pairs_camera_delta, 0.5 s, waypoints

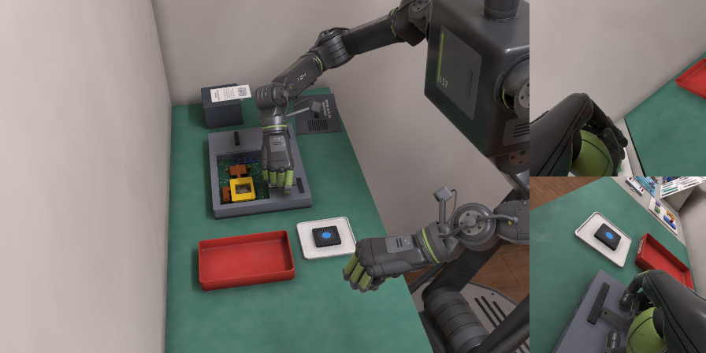R 52 27 1539, 8 81 58, 7 58 -81, 20, tips 16 22 106, 17 70 107, 7 43 70, -10 41 60, -22 40 55. L 157 183 1063, -34 74 58, 94 28 19, 0, tips 22 -44 81, 17 -48 125, 6 -44 74, -10 -40 66, -22 -39 60. Base. Camera 1769, -8 -80 -60

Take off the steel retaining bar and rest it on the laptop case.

R: position x=-3 y=-18 z=-13 grip=-9 thumb thumb_x=+1 thumb_y=+8 thumb_z=-1 index index_x=+1 index_y=-7 index_z=-2 middle middle_x=-1 middle_y=+1 middle_z=+2 ring ring_x=+0 ring_y=+0 ring_z=+3 little little_x=+1 little_y=-1 little_z=+2 | L: position x=+0 y=+0 z=+0 rotation rx=-0.1 ry=+0.0 rz=+0.1 thumb thumb_x=+0 thumb_y=-1 thumb_z=+0 index index_x=+0 index_y=+0 index_z=+0 middle middle_x=+0 middle_y=+0 middle_z=+0 ring ring_x=+0 ring_y=+0 ring_z=+0 little little_x=+0 little_y=+0 little_z=+0 | base forward=+0 left=+0 turn_left=+0.0
